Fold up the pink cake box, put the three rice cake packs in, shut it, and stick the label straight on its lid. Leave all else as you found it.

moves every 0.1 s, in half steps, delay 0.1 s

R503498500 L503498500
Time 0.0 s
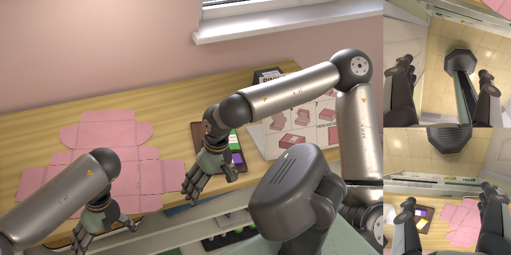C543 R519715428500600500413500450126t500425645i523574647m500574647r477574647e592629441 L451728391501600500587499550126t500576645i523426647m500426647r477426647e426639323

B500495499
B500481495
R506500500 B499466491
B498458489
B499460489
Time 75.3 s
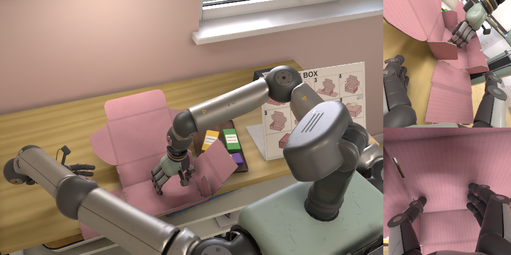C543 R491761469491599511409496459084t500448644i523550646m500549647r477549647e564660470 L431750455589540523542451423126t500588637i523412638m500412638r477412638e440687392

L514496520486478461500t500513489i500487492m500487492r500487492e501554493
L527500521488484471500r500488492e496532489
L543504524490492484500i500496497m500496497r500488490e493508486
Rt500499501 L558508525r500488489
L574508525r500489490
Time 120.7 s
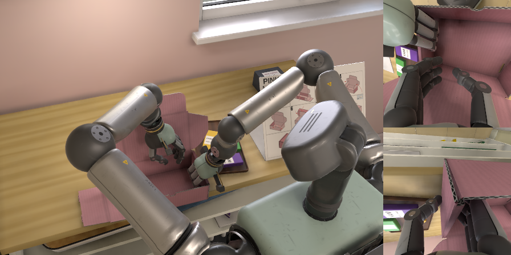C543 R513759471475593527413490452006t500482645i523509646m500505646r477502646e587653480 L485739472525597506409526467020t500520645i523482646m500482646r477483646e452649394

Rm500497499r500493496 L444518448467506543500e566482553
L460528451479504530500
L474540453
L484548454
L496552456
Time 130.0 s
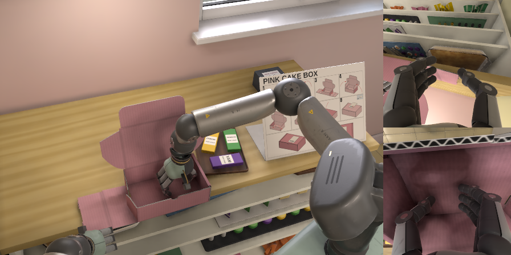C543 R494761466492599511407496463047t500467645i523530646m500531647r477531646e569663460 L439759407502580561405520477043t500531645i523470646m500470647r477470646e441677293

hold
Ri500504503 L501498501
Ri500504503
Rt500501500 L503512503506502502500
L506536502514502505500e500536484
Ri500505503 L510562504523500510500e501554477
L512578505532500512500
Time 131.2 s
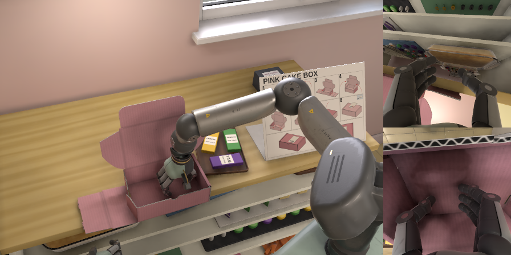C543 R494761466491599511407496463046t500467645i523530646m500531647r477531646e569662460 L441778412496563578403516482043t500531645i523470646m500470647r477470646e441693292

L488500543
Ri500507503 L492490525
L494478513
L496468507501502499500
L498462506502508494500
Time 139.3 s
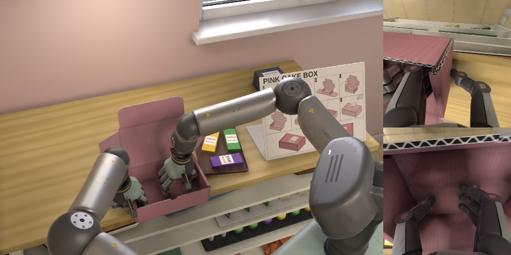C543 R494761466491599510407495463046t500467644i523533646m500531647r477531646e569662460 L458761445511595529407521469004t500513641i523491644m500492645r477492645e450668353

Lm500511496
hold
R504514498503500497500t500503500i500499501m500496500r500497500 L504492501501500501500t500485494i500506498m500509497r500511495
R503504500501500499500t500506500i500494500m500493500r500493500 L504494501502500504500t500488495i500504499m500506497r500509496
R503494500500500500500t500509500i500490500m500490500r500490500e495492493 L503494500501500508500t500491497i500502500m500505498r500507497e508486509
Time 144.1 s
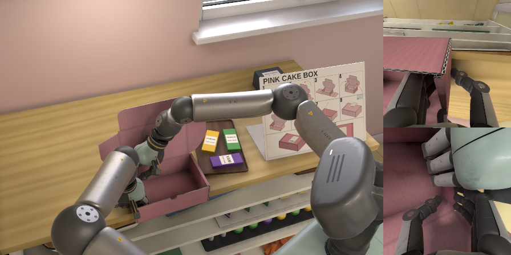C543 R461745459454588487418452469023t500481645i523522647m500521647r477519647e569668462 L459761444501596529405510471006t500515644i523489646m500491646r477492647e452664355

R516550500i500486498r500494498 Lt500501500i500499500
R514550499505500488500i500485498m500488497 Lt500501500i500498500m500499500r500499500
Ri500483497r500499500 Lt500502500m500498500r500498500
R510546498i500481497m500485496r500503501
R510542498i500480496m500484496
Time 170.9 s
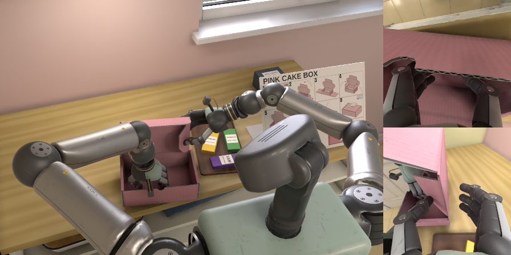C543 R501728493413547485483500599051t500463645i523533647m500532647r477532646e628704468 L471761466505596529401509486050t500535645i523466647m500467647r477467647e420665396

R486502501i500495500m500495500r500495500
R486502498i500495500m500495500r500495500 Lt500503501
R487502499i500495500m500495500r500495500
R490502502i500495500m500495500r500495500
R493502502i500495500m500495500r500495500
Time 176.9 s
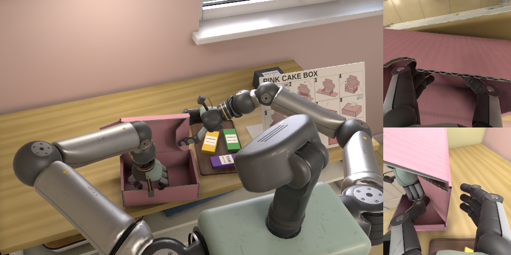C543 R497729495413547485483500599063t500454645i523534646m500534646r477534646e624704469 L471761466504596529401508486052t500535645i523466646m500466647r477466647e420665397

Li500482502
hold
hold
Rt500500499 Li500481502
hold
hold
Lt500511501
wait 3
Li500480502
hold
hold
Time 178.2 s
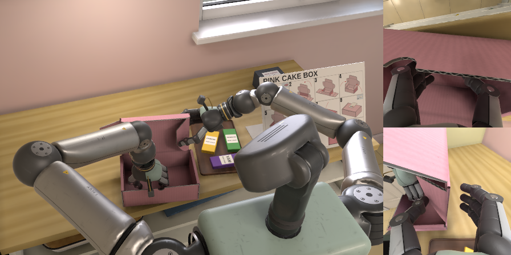C543 R497729495413547485483500599064t500453645i523534646m500534646r477534646e624704469 L471761466504596529401509486052t500535645i523466646m500466647r477466647e420665397

Rt500501501
Lt500509500
R500500500 Lt500499500i500498500m500501500r500501500
R503498500 Lt500491499i500507499m500504499r500504499
R504498498 Lt500481497i500515498m500509499r500508499
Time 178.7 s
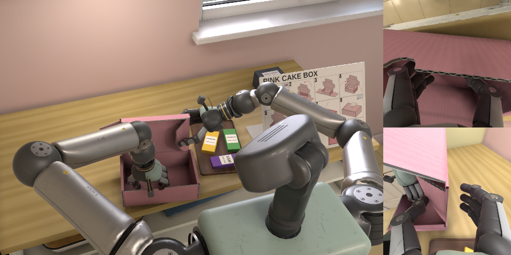C543 R497729495413547485483500599064t500453645i523534646m500534646r477534646e624704469 L471761465504596529401509486056t500539644i523456647m500466647r477466647e420665397

R505498497 Lt500473494i500520498m500512498r500512498
R510498495 Lt500476494
R512498495 Lt500489498m500502500r500503500
R515498495t500501499 Lt500516504i500508502m500490502r500490502
R518498495 Lt500520506m500488502r500488502
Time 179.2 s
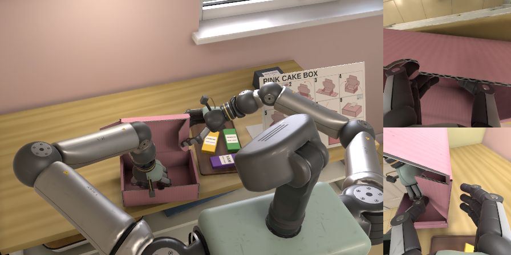C543 R500729494413547485483500599064t500453645i523534646m500534646r477534646e627704468 L472762466506596529402511486022t500516640i523460645m500477645r477477645e420666396

R523498499 Lt500517504i500509503m500491501
R527498503 Lt500516503i500510502r500496500
R533498505 Lt500517503i500511502
R536500505 L491522492t500517502i500512501
R537500498505498497500 L491512495t500517502i500512501
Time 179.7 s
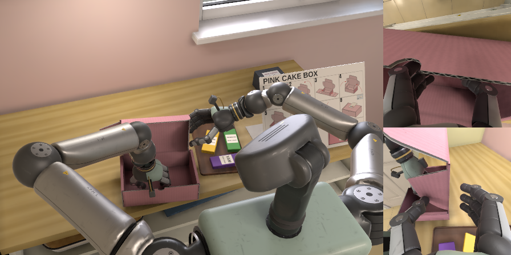C543 R507728494413547485483500599063t500454645i523534646m500534646r477534646e633704466 L473762466506596529402511486045t500528643i523461647m500466647r477466647e420666396

R539500489515494495500t500501500e533482489 L491498498t500517502i500513500e506490505
R542498468538484488500t500502500e539468486 L493486499502502504500i500511500e504486501
R545498443558474482500t500503500e539458486 L497474497e501484496
R544498429569468476500 L501464496t500495500i500497500e502482494
R540500431571466474500t500503500 L502462494t500491499i500493499e501482493
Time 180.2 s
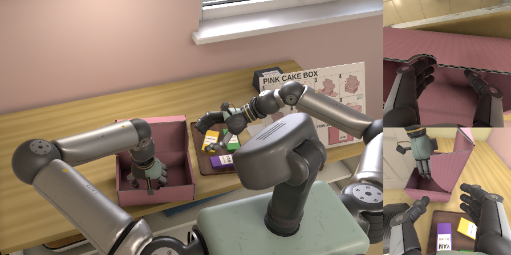C543 R518729489419558490471476593062t500455645i523534646m500534646r477534646e643697462 L471759466505596529401509487062t500546646i523473647m500466647r477466647e420663396

R530502436568462469500t500503500 L500454494504498501500i500492499e499478486
R521504443562460464500t500504500 L498448490507498501500
R504506450555456456500t500504500 L496442486509500502500t500497500
R489506458551454449500t500504500e397404537 L496440483509500502500
R472508465549452447500e374368525 L495450485509500502500
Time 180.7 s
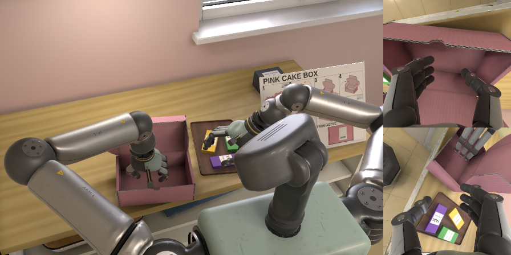C543 R526730473442581507431446548058t500459645i523534646m500534646r477534646e639684465 L471746464503594533401508487054t500537645i523466646m500466647r477466647e419657390

R461510468546452448500t500503500e354350502 L496462486507500501500
R453512469546452448500t500503500e333348475 L495474485
R446510471544454451500e323370453 L489482482
R436510476533466463500e338412445 L469490475
R425510482521480476500e364460454 L447494469
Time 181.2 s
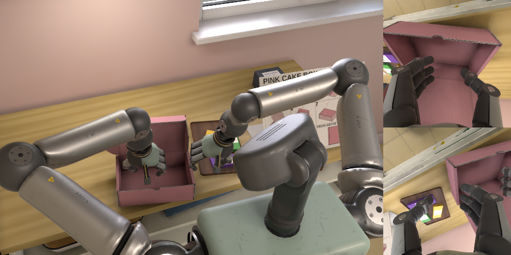C543 R516733465478593528402480491054t500463645i523534646m500534646r477534646e599646462 L469736460503593538401508487053t500536645i523465646m500466647r477466647e417654383

R419508492509490490500e396496470 L433494467
R419506501e421512481 L426494472501498499500
R435506507 L424490486495486488500
R452508509 L423486499486474477500
R471518512499500501500 L426486512478460462500
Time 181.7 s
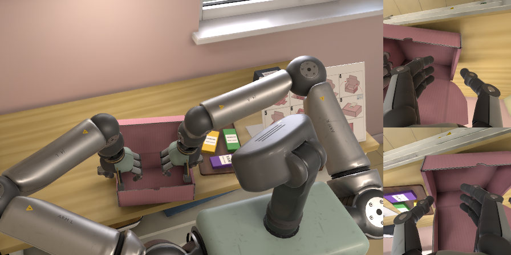C543 R495736464486593535402493480053t500463645i523534646m500534646r477534646e571643454 L451735453505593537402512483053t500536645i523465646m500466647r477466647e409661366

R485530514497500500500 L429486520471448451500
R491540513494500498500 L432488523470444447500
R492548512493500496500 L440488522471446448500e506502532
R492558512491500498500 L447488520473450452500
R495564509491502498500 L459488517479456460500
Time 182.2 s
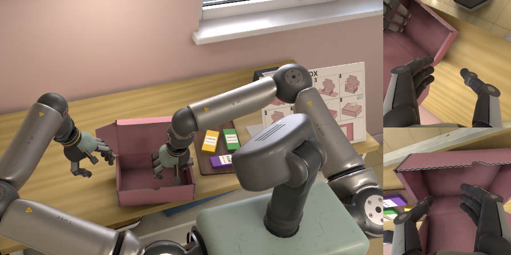C543 R489745468488594531402494481053t500463645i523534646m500534646r477534646e565650455 L431732458534592521433539437053t500536645i523465646m500466647r477466647e408664368

R499558507494502498500e481536507 L478494510489474477500
R500548503 L493496502495490490500
R504538496
R506532490e495532509
R507522493e498528509
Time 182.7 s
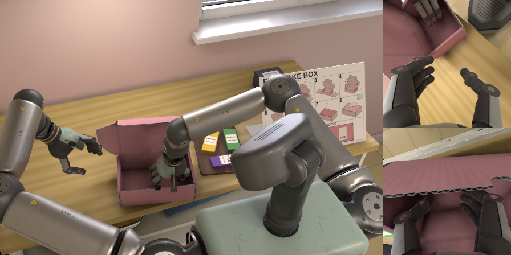C543 R488760469490596526402495482053t500463645i523534646m500534646r477534646e561659457 L425730461548585520457543420053t500536645i523465646m500466647r477466647e409665373

R507522493
R507522493i500501502 L501500501
hold
Ri500501503
hold
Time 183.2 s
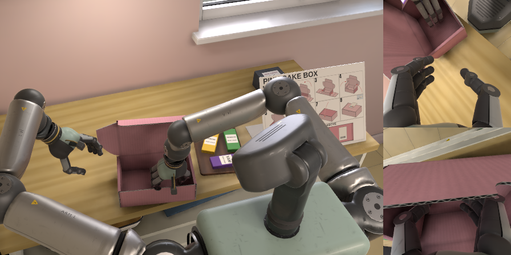C543 R488761469489596527402493483053t500464645i523534645m500534646r477534646e562661459 L425730461548586520457543420053t500536645i523465646m500466647r477466647e409665373

R507522493500498497500
Rt500500501i500501504
Ri500502504 L503498503
L504498504
L503498503
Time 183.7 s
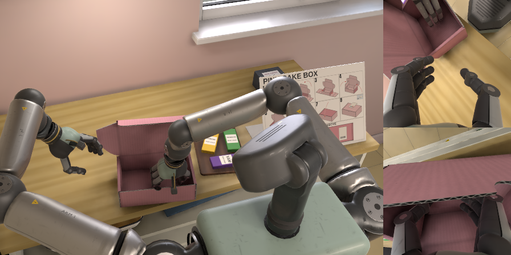C543 R488760469488596526402492483053t500463645i523534646m500534646r477534646e562661459 L426730461547586520457543420053t500536645i523465646m500466647r477466647e409665373

Ri500503503
hold
hold
Rt500501500 L496498526491482492500t500502500i500498500m500498500r500498500
R507524493501498496500i500504503 L488498553481462483500t500503500i500497500m500496500r500496500e525490562
R507524495500498497500 L482500578472448475500i500497500e540492591
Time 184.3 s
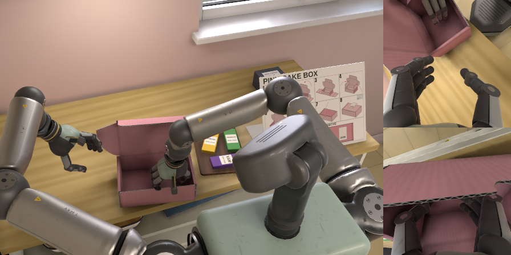C543 R488760469487596526402492482053t500464645i523534646m500534646r477534646e563661459 L425730465549584521467540415054t500537645i523465646m500465647r477465647e410665376

L479498591467438471500m500498500e552506610
R507524495501498499500 L479502596465432467500r500499500e564518618
Ri500505502 L479502593467434465500i500498500e569528609
L478500582471446466500e563546595
Ri500506502 L486498565480460469500e553564573
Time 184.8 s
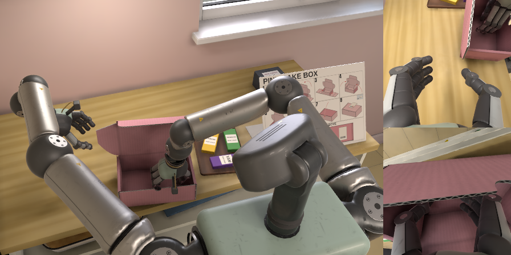C543 R488760469487596526402491482053t500464645i523533647m500534646r477534646e563661459 L418730489560575527529511405059t500539645i523463646m500462647r477462647e425667404

L511498539491480476500e534554546
L535502521502498480500e514534518
Ri500506502 L543502509507508483500e503524508
Rt500500499 L537502498509512484500e499520501
Ri500507502 L527500470509516487500
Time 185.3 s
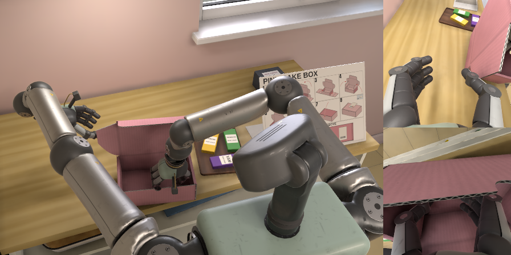C543 R488760469487596526402491482053t500464645i523534647m500534646r477534646e563661459 L424730497572563529538499407059t500539645i523462646m500462647r477462647e433677415

L522502439506518487500
L520502429505518488500
L523506432502520489500t500501500
Ri500508502 L533512444501518490500
L543514458501514493500
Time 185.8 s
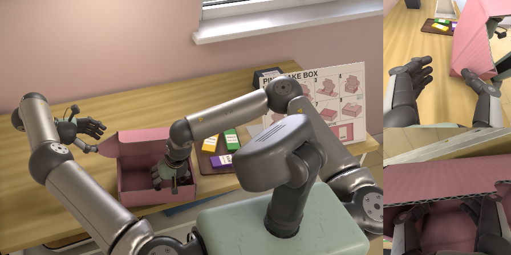C543 R488760469487596525402491482053t500464644i523533646m500534646r477534646e563661459 L430732482583553518522500402057t500537645i523462646m500462647r477462647e424675405

Ri500509502 L547510474501508493500t500504500
L552502490501502493500
Ri500509503 L554494502500500494500t500505500
Rt500500501i500510503 L552490511t500505501
L538492515
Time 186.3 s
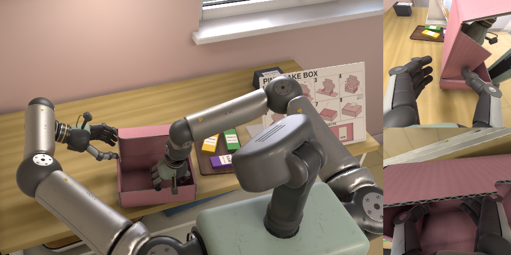C543 R488761469487596525402492482053t500464644i523533646m500534646r477534646e563661459 L443732478587548515517500401059t500539644i523462646m500462647r477462647e419677399

L522494511t500503501
Ri500510503 L512496508
hold
Lt500501500
Lt500499500
Rt500498500 Li500502500m500502500r500502500
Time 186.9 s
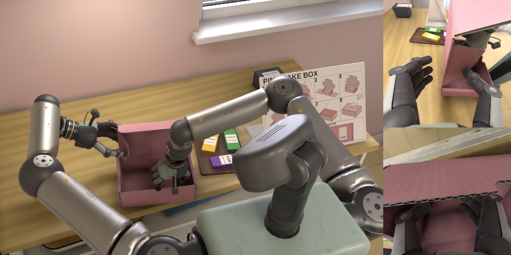C543 R488760469487596526402492482052t500465645i523534646m500534646r477534646e563661459 L447731480587548515517500401062t500542645i523462646m500462647r477462647e419679400

L506498502t500495500i500505500m500505500r500505500
Ri500511502 L509496505500498500500
Rt500498500 L513494506500496500500t500495500i500505500m500505500r500505500
L515494508t500495500i500505500m500505500r500505500e494506492
L515498508t500501500i500505500m500505500r500505500e498502496
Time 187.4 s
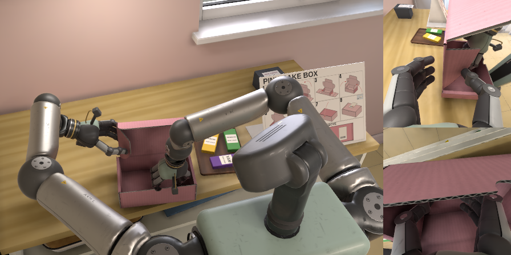C543 R488760469487596526402492482052t500465645i523534646m500534646r477534646e563661459 L448731481586548516518500402052t500537645i523467646m500467647r477467647e419680399

Rt500497500 L515498508i500505500m500505500r500505500e497502500
L513500506t500502500i500505500m500505500r500505500
Ri500512503 L512498505i500505500m500505500r500505500
L510498504i500505500m500505500r500505500
L510500504i500504500m500505500r500505500
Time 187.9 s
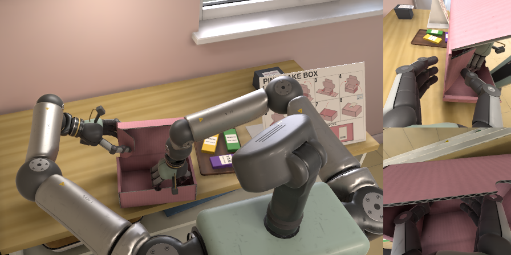C543 R488760469487596526402492482052t500464645i523534646m500534646r477534646e563661459 L451730483586547516518500402045t500537645i523474646m500475647r477474647e418680399

L507500504i500504500m500505500r500505500
L506500505i500504500m500505500r500505500
Ri500513502 L506500505i500504500m500505500r500505500
Rt500497500 L506500505i500504500m500505500r500505500
Ri500514502 Li500504500m500505500r500505500
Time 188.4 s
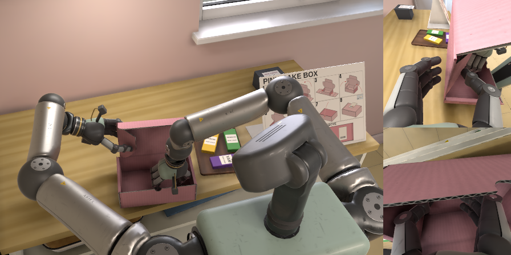C543 R488760469487596525402491481052t500464645i523534646m500534646r477534646e563661459 L452730484586547516518500402038t500538645i523480646m500482647r477481647e419680399

Rt500496501i500514503 Li500504500m500505500r500505500
Li500504500m500505500r500505500
Li500504500m500506500r500505500
Li500504500m500506500r500505500
Ri500515502 Li500504500m500506500r500505500
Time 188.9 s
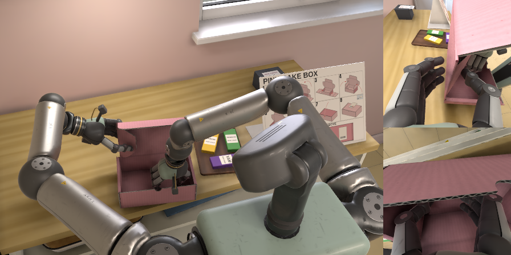C543 R488760469487596526402491481052t500464645i523534647m500534646r477534646e563661459 L452730485586547516519500402031t500538645i523486646m500489647r477488647e419680400

Li500504500m500506500r500505500
Li500504500r500505500
Rt500495500 Li500505500r500504500
Li500505500
Li500505500
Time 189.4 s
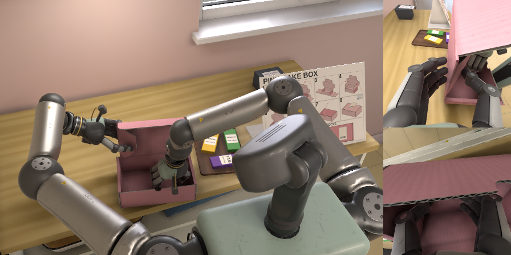C543 R488760469487596526402492482052t500465645i523534647m500534646r477534646e563661459 L452730485586547516519500402025t500538645i523491646m500495647r477494647e419680400

Ri500516502 Lt500494499i500501499m500504498r500503498
Rt500495500 Lt500483497i500505497m500509496r500509496
Lt500473492i500510494m500514493r500514493
Lt500472491i500511494m500515492r500515492
Rt500494500 Lt500477492i500511496m500516493r500516493
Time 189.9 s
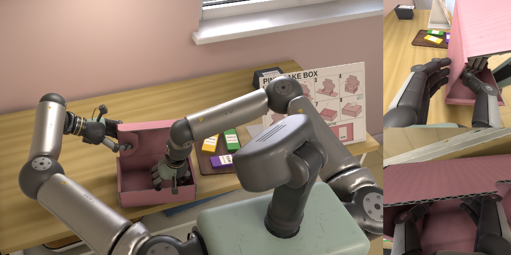C543 R488760469487596525402491481052t500464645i523534646m500534646r477534646e563661459 L452731485586548516518500402006t500525643i523500643m500501645r477500645e419680400

Ri500517502 Lt500483494i500508498m500514494r500516493
Rt500493500i500518502m500502500r500502500 Lt500487496i500506499m500511496r500512495
Rt500489500i500523501m500505500r500505500 Lt500495499i500501499m500503498r500504498
Rt500484500i500528500m500508500r500508500 Lt500499499i500498499m500499499r500499499
Rt500482499i500530499 Lt500500499i500497499m500498499r500498499
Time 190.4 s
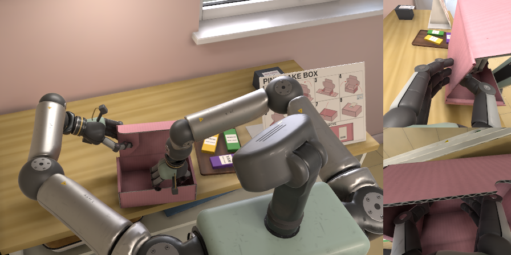C543 R488760469487596525402491481056t500464645i523536647m500537646r477537646e563661459 L452731485586548517519501402004t500524643i523503643m500502645r477501645e419680400

Rt500482499i500524498 Lt500500499m500498499
Rt500481500i500502499 Lt500500499i500498499r500499499
Rt500481500i500486500 Lt500501499i500497499m500498499r500498499
Rt500481501i500482501 Lt500507500i500488501m500490500r500490500
Rt500480501i500483501 Lt500513501i500479503m500482500r500486500
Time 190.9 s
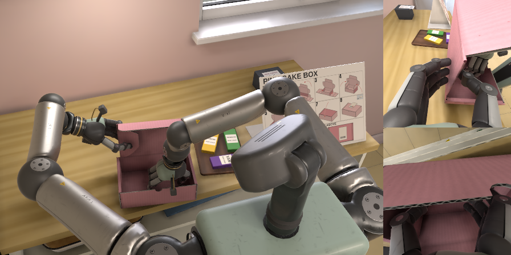C543 R487761468488596527402493481066t500459643i523556646m500542646r477542646e562661458 L452731485586547517519500402012t500527643i523498642m500497645r477497645e419681399

Ri500484500 Lt500518502i500470503m500475500r500477501
Rt500499502i500498501m500499500r500499500 Lt500521501i500474503m500477501r500476502
Rt500514500i500498501m500495500r500495500 Lt500523500i500481502m500479502r500478502
Rt500527498i500495501m500490499r500490499 Lt500523498i500487501m500483501r500482501
Rt500531496i500490501m500488499r500488499 L503500500t500522498i500489501m500486501r500486500
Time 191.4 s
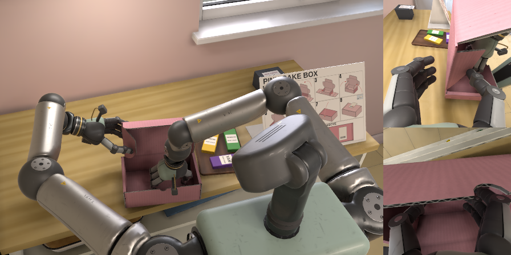C543 R488761468489596526402493482070t500452644i523549646m500540646r477540646e562661459 L452730485586548516519500402068t500552644i523465646m500467646r477467647e419680400

Rt500524497i500489500m500493499r500493499 Lt500522497i500489500m500487500r500487500
Rt500510499i500488500m500500501r500501500 Lt500519496i500489500m500488500r500488500
Rt500495502i500488501m500505501r500505501 Lt500505501i500488500m500488500r500488500
Rt500490502i500491501m500506501r500507501 Li500488500m500488500r500488500
Rt500488502i500492501m500506500 Lt500498504i500488500m500488500r500488500
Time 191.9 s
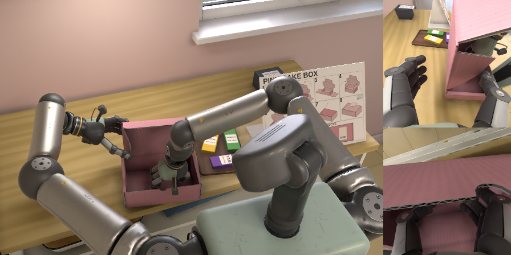C543 R488761468486596525402491481044t500473642i523546645m500534646r477535646e564662460 L452731485586547516519500402110t500576642i523448647m500448647r477448647e419680400

Rt500488502i500494501m500505500r500504500 Lt500501502i500488500m500488500r500488500
Rt500487502i500495501r500503500 Lt500507498i500488499m500488499r500488499
Ri500496501m500503500r500503500
Rt500487503i500497501
Rr500502500 Li500498500m500498500
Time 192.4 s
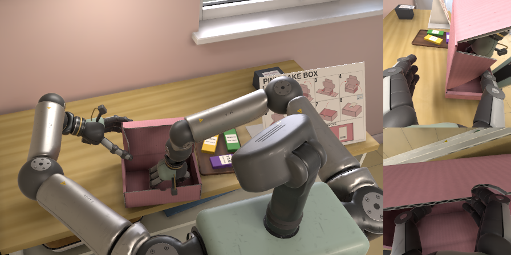C543 R487761468486596526402490481052t500471642i523544645m500540646r477540646e563662460 L452731485586547516519500402126t500580642i523432646m500432646r477432647e419680400

Rt500487503m500501500
hold
Rt500489502r500501500 L503500497t500499500
Ri500498501m500501500 L500500494t500498501
L497498495t500498502
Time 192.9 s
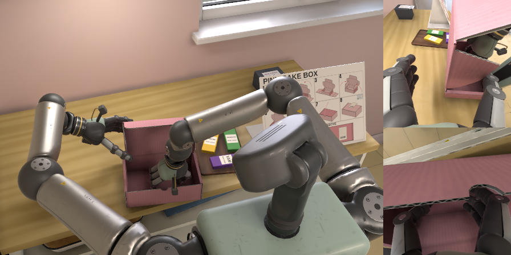C543 R488761468487596526402492481058t500465643i523544646m500541646r477541646e563661459 L452731484586548516519500402126t500581642i523430647m500430646r477431646e419680399

L495498493t500497502
L492498491t500497502
L488498489
L485498490t500497501
L481500491t500497501
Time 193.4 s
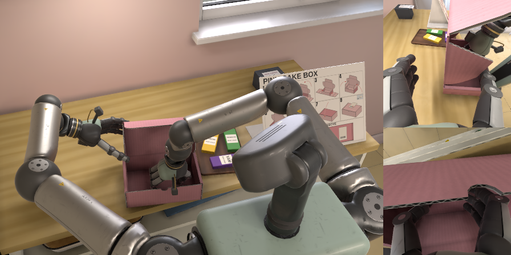C543 R488761468487596526402492481060t500464644i523543646m500542646r477542646e563661459 L449730482586547517519500402126t500578644i523430647m500430646r477431646e418680398

R507518498 L477500493t500497501
R504510498 L471498493t500497501
R501498499 L465498491
R494486498499498499500 L461500487500502503500t500497500
R487474497501496499500 L455500479500508503500t500497500
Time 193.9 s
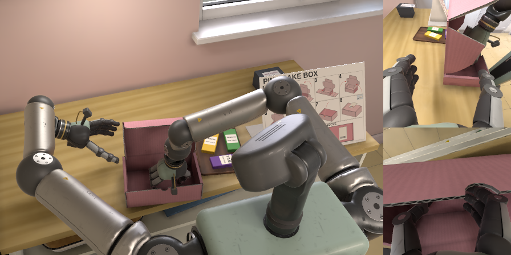C543 R487760468488596525402493481064t500460645i523542646m500542646r477542646e563661459 L440731480587547516519500402126t500574645i523430647m500430646r477431646e419676399

R490462494504498498500 L447504466500520506500e524480527
R495454493504498498500t500498500m500501500r500501500 L440510453501532508500e521490524
R504446490506498500500 L449516452499532507500e505508507
R512440487509500502500 L467520465498524506500e488524489
R512434484509500505500 L476520473500518506500e484534488
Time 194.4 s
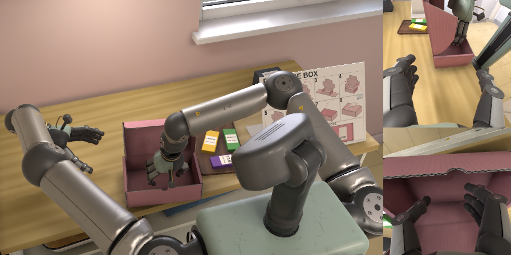C543 R486749467488595529402494479068t500457645i523542647m500542646r477542646e561655456 L425734470586551497497500400123t500571645i523430647m500430646r477431646e422672402

R519440482509498505500 L490524481502512504500e489536498
R527448479507498504500e524448482 L508536494
R547462483504500504500e536448484 L526548504
R570480484e554466502 L539558510500500500500
R585492495 L545558513
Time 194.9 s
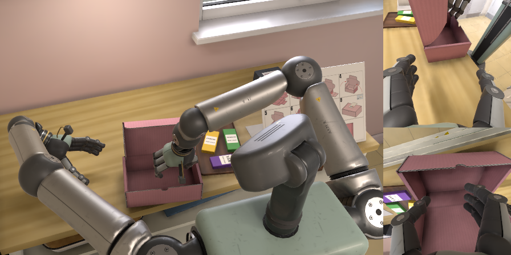C543 R494735462484592535403492478068t500456645i523542647m500542646r477542646e570642452 L426744468584553491489500401123t500571645i523430647m500430646r477431646e420678400

R591496503 L546554514
R594498511494504500500 L542538510
R599498518487510502500e604506525 L536522505
R596500521483514504500e608512520 L533510502
R589500523480518504500 L533506499
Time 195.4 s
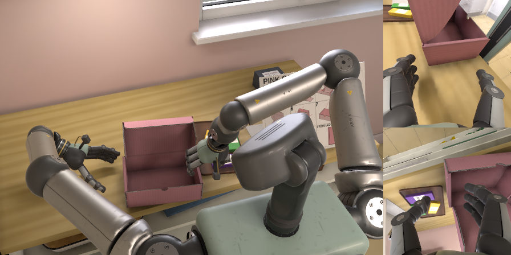C543 R519734465484594531402489483068t500456645i523542647m500542646r477542646e594640458 L437755471584553491489500401123t500571645i523430647m500430646r477431646e421683403

R564500522480518501500 L527502500
R533500524486518498500 L521502500
R505504539490518494500 L514500499
R491510561490516494500 L508500497
R484514587491516492500e455518511
